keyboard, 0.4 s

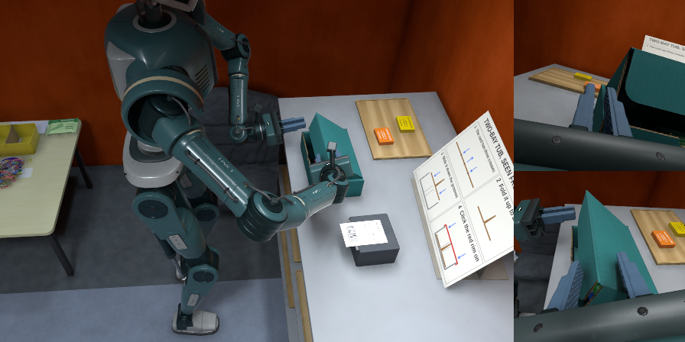R 208 1022 985, 5 39 92, 95 -29 7, 44. L 145 1069 1181, 98 -14 14, 14 -5 -99, 13. Base. Camera 1972, 0 74 67, 100 0 0

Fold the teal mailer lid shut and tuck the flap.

R> a13 f24 s1 i1 l13 x1
